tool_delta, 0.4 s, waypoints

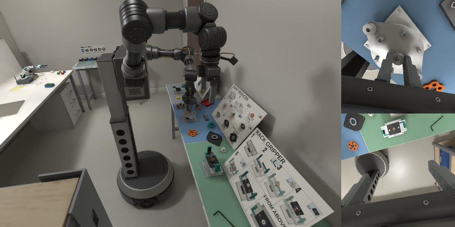R 138 326 641, 0 100 0, 12 0 -99, 110. L 118 739 1168, 0 100 0, 67 1 -74, 20. Base. Camera 818, -2 55 84, 100 4 0

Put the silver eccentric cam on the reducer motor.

R500500500 L500500505500500500480 B500500500
